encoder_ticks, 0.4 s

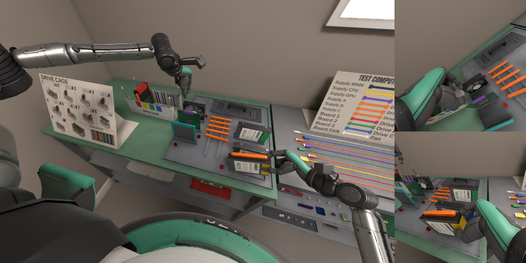R joints -21 21 8 129 54 -62 19, 369 -154 107, 1 68 -73, 100 -1 0, 21, tips 14 28 124, 23 64 125, 6 64 125, -10 40 63, -21 39 56. L joints 104 56 -106 107 64 -61 59, 542 207 235, 0 0 -100, -100 0 0, 8, tips 15 -30 125, 15 -64 126, 7 -43 74, -10 -40 66, -21 -39 59. Torso joints 360. Base. Head 17 49. Camera 87 22 563, 61 19 -77, 28 -96 -1
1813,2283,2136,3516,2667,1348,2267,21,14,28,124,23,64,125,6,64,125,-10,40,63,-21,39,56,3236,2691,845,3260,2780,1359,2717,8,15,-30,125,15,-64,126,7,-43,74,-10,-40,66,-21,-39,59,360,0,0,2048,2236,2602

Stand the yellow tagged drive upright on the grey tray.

1932,2297,1970,3630,2387,1185,2454,6,18,54,115,21,50,121,6,51,120,-10,40,59,-21,40,53,3236,2692,844,3262,2778,1358,2720,8,15,-30,125,15,-64,126,6,-43,74,-10,-40,66,-21,-39,59,360,0,0,2048,2235,2600
